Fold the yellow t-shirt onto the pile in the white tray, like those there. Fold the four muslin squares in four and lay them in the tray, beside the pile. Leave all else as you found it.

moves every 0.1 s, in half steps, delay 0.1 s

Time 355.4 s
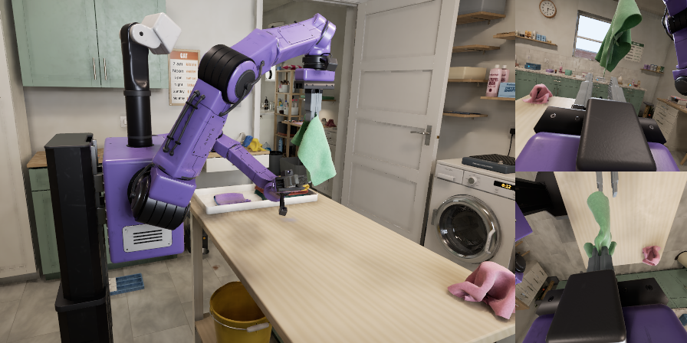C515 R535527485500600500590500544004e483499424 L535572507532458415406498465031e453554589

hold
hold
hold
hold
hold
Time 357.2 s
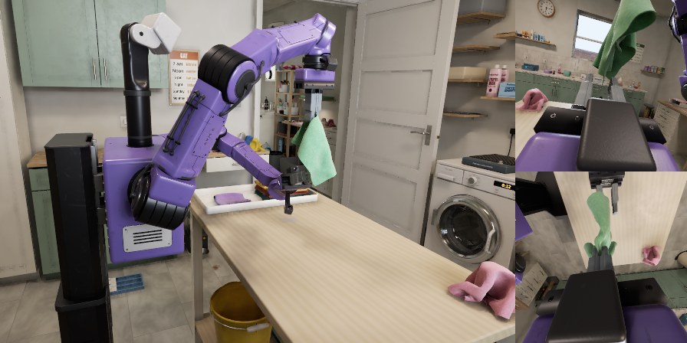C515 R535527484500600500590500544004e483499424 L539566494532458415406497465031e459552583

L503492484
hold
hold
hold
L500500500500500500469
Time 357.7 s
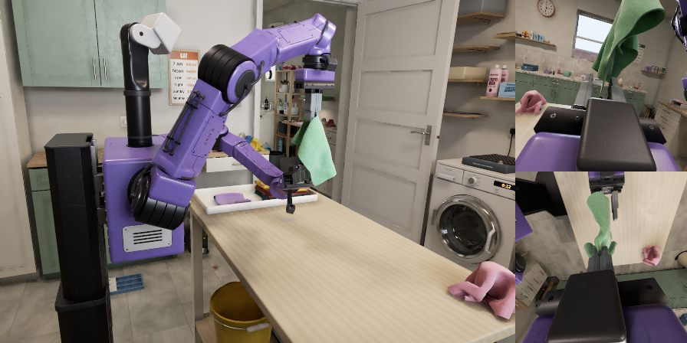C515 R535527484500600500590500544004e483499424 L540564492533458415406497465031e459552582

hold
hold
hold
hold
hold
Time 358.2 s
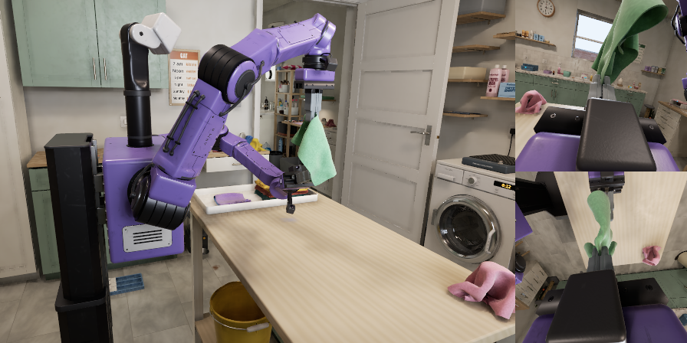C515 R535527484500600500590500544004e483499424 L540565492533458415406497465006e459552582

hold
hold
hold
hold
L496498505508500503500
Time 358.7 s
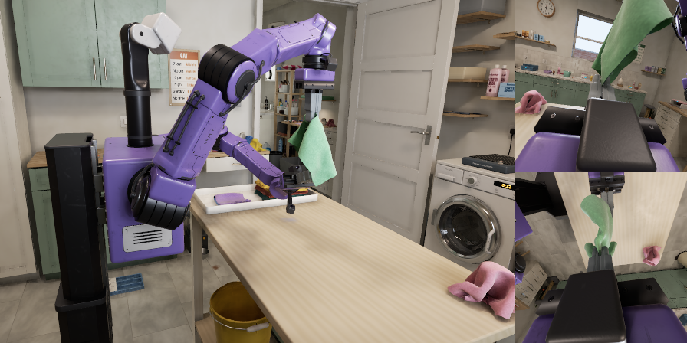C515 R535527484500600500590500544004e483499424 L540564492533458415406497465005e459552582

R498502499 L492494512515500505500
L486490523528498510500
R499502497 L481484531538498513500e451406515
R501502498 L475480536546498514500
R501504496 L473476542550496515500
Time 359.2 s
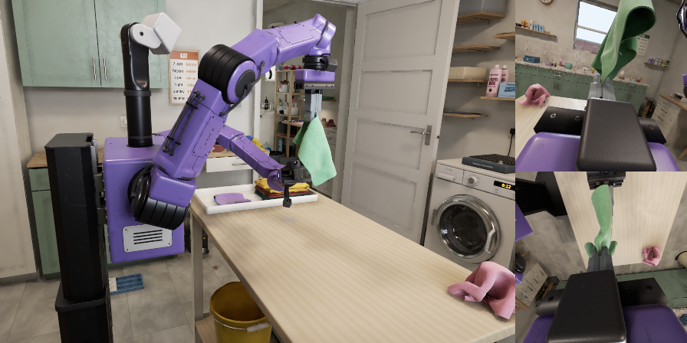C515 R535527484500600500590500544004e483499423 L537563495535473410407498464005e452539585

R502504494 L472474543550496515500
R502504494 L472472545549496517500
R502504494502502501500 L470470545549498519500
R502506494504502501515 L469468547549498519500
R502506494506502502511 L467464546549498519500
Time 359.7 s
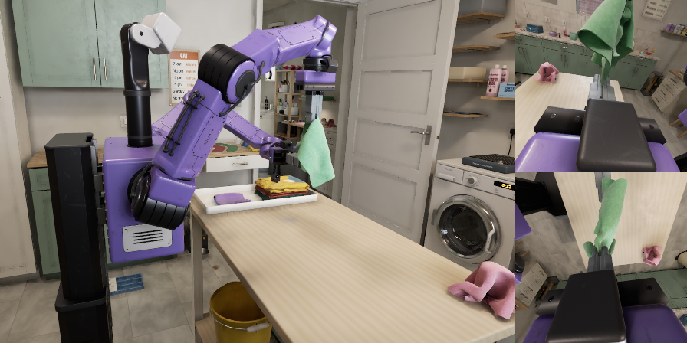C515 R535528484500600500590500544004e483499423 L532558503538505408407500462005e440522584

R501506492508502503515 L465460547550498521500
R501506490508502503500 L463458546550498521500e433414424
R502506488508502503510 L462456548550498521500e439424420
R503508486507502504500 L463456546548498521500e448436419
R503508486507502504500 L464456543548498521500
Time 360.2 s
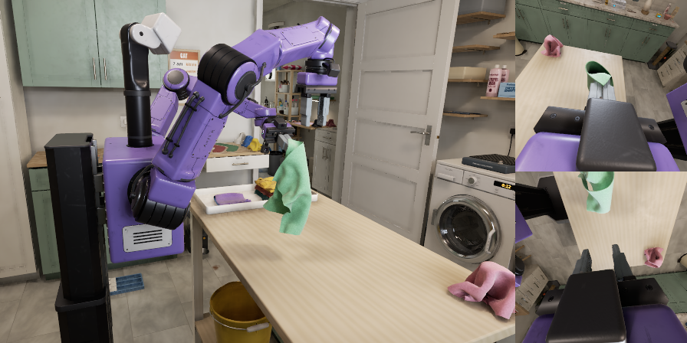C515 R535529482498600505591499542040e484499419 L525551513536540416408500461005e426504572

R503510484507500504500 L466458539550500521500
R504510482509500503500 L464460536550500521500
R503510478513502505500 L463460534549500523500
R504510476515502505500 L464458532549500523500e487486464
R505510472514502507500e512516451 L464460530549500523500e496494480
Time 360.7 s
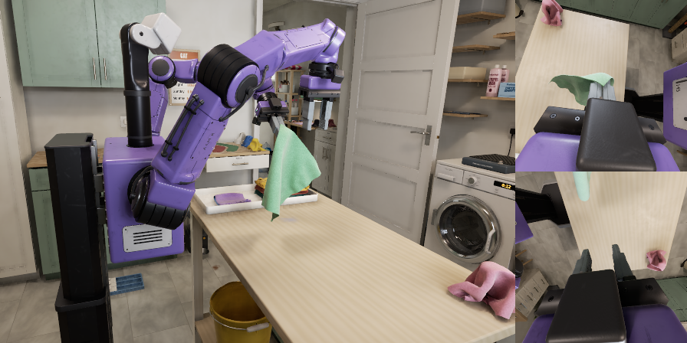C515 R536531479496599511591500542040e485500413 L518542521529569434408500460005e418495557

R506512470514502507500 L468462527548500521500e505496485
R506516470516502508500 L473468523546500520500e512496472
R506520470520502509500 L478474514544500519500e519494464
R507532468529500514500 L481480506540502518500e524498468
R507544467538500517500e527556410 L485484501535502516500e524500481
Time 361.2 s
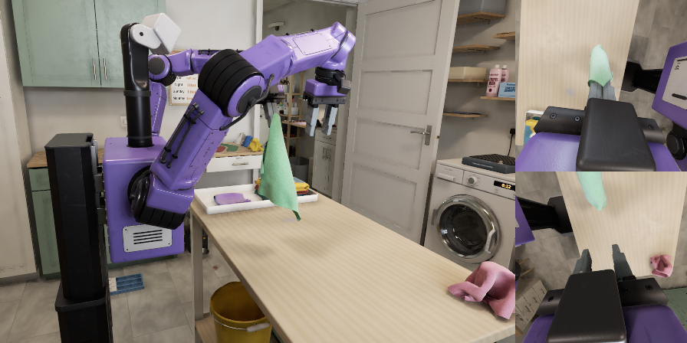C515 R537534473491597522592499540040e487504402 L512535526518590460409500460005e418494552

R510560465543500521500e534580395 L489488501531502515500e525504489
R509570467546500520500e533592393 L491490501527500514500e525504494
R508580471546500520500 L492492499528500512500e525504494
R502584475546500520497 L492494499526500511500e525506494
R499584485548500521500 L492496499522500510500e522506493
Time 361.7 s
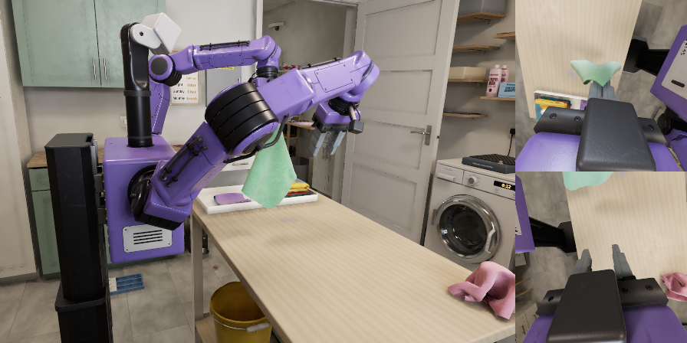C515 R539545467479585548591500540040e492518383 L509532526508598481408500460005e423494549

R494580492548500521497 L494498500518500508500e518504496
R493580502548500521500 L494500498513500506500
R491580508546500520497 L496500499511500504500e511502499
R488582511545500522500 L494500498509500503500
R487582514545500522500 L496500499509500503500e511506504
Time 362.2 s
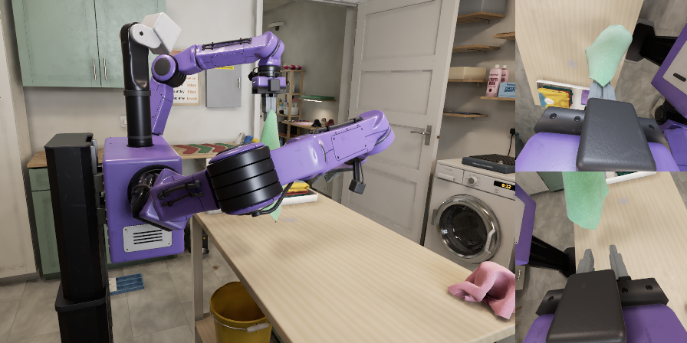C515 R538564466467558574591499541031e494541368 L508532526503600494408500460005e427495548

R486578516542502519500 L496500499507500504500e511506504
R485570518538502517497 L498500499507500504500e513506506
R488558517530502512500 Le510504508
R489544513522500510500 L497500501504500501500
R493526508513500505500 L497500501
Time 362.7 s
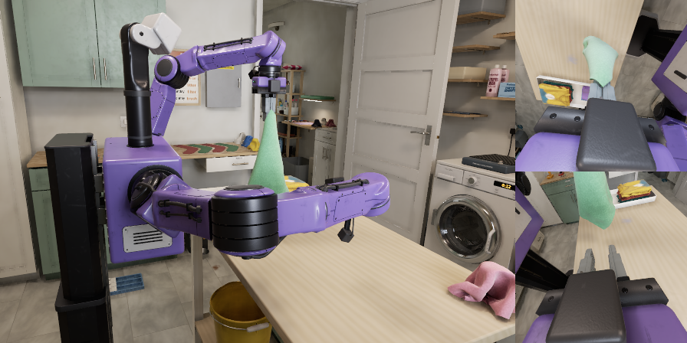C515 R535578469462532587592500540028e495550365 L507532526500600499408500460005e429496549

R496514505508500503500 L497500501502500501500
hold
hold
R500500500
hold
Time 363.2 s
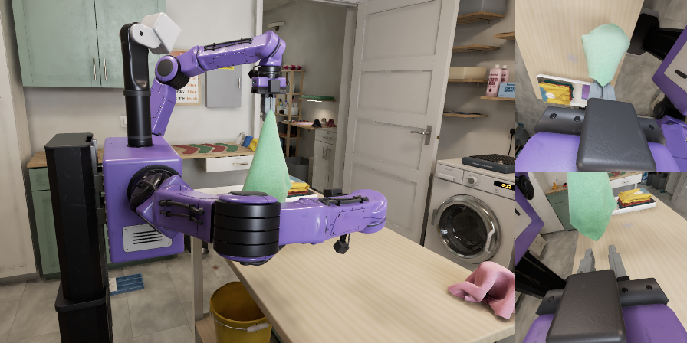C515 R534580470461527588592499540028e495551365 L507532526500600500408500460005e429496549

hold
hold
hold
hold
hold
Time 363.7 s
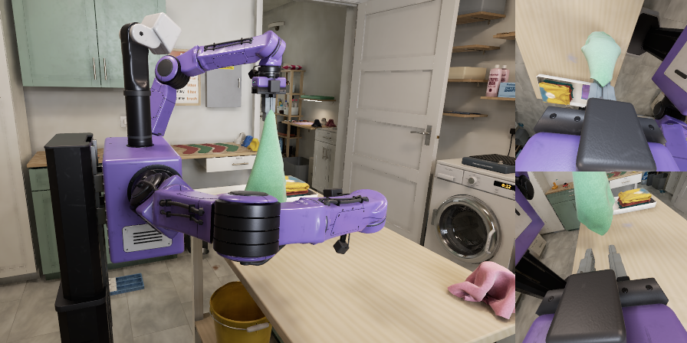C515 R534580470461527588592500540028e495551365 L507532526500600500408500460005e429496549

hold
hold
hold
hold
hold
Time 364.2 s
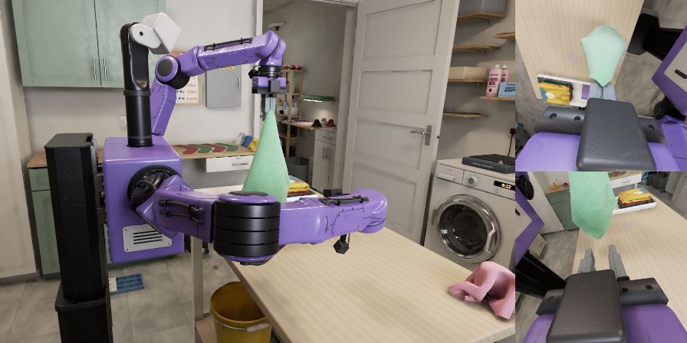C515 R534580470461527588592500540028e495551365 L507532526500600500408500460005e429496549

hold
hold
hold
hold
hold
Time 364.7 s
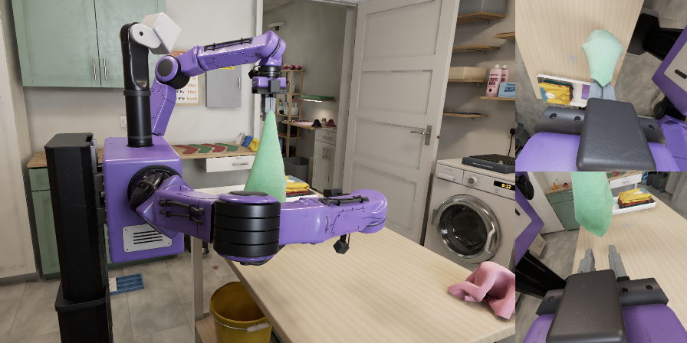C515 R534580470461527588592500540028e495551365 L507532526500600500408500460005e429496549

hold
hold
hold
hold
hold
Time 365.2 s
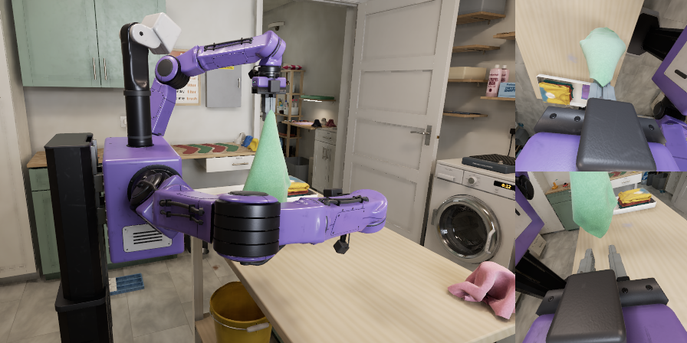C515 R534580470461527588592500540028e495551365 L507532526500600500408500460005e429496549

hold
hold
hold
hold
hold
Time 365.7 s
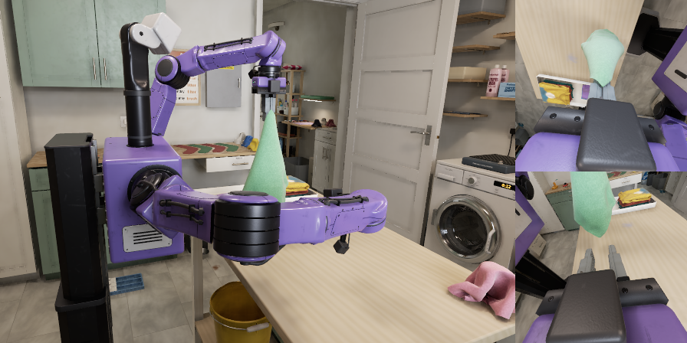C515 R534580470461527588592500540028e495551365 L507532526500600500408500460005e429496549

hold
hold
hold
hold
hold
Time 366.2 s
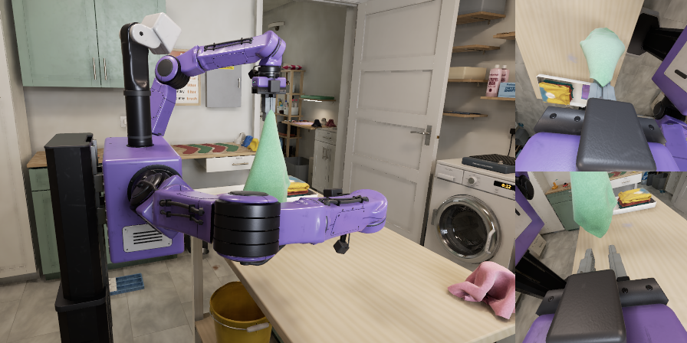C515 R534580470461527588592500540028e495551365 L507532526500600500408500460005e429496549

hold
hold
hold
hold
hold
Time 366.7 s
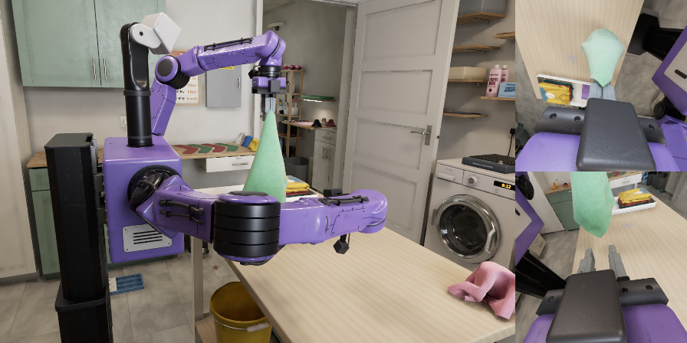C515 R534580470461527588592500540028e495551365 L507532526500600500408500460005e429496549

hold
hold
hold
hold
hold
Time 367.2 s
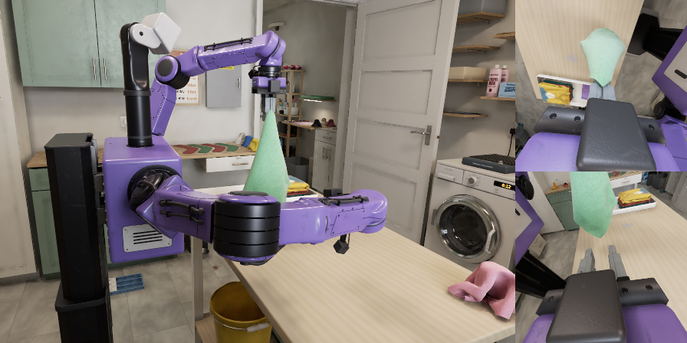C515 R534580470461527588592500540028e495551365 L507532526500600500408500460005e429496549

hold
hold
hold
hold
hold
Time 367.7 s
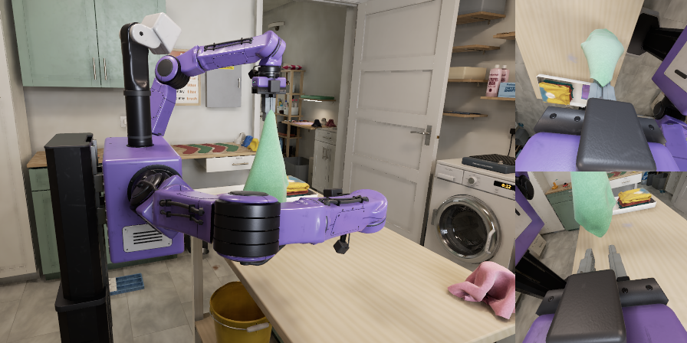C515 R534580470461527588592500540028e495551365 L507532526500600500408500460005e429496549

hold
hold
hold
hold
hold
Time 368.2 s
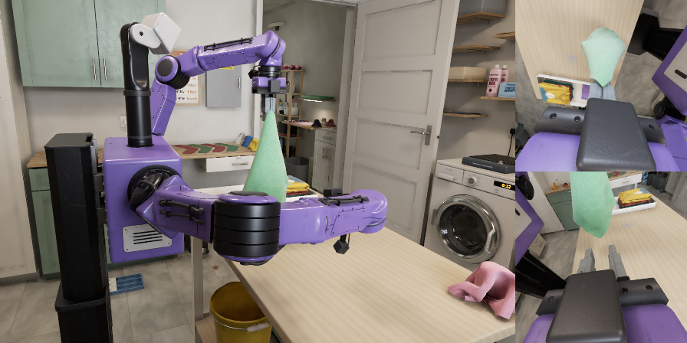C515 R534580470461527588592500540028e495551365 L507532526500600500408500460005e429496549

hold
hold
hold
hold
hold
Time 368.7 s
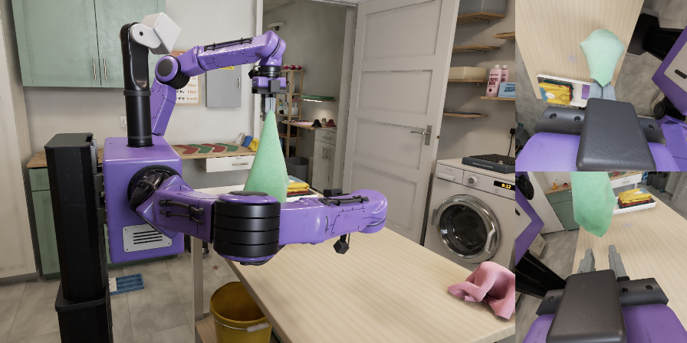C515 R534580470461527588592500540028e495551365 L507532526500600500408500460005e429496549

hold
hold
hold
hold
hold
